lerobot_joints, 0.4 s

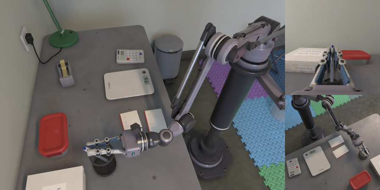R joints -31 77 160 -105 29 -77, 667 269 871, 99 4 13, 5 -100 -1, 11. Camera 574 603 1490, -12 -64 -76, -98 19 0
{"j1.pos": -30.9, "j2.pos": 76.8, "j3.pos": 159.6, "j4.pos": -105.0, "j5.pos": 29.2, "j6.pos": -76.5, "grip.pos": 10}

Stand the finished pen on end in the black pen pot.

{"j1.pos": -31.1, "j2.pos": 77.9, "j3.pos": 160.2, "j4.pos": -104.5, "j5.pos": 29.3, "j6.pos": -77.0, "grip.pos": 8}
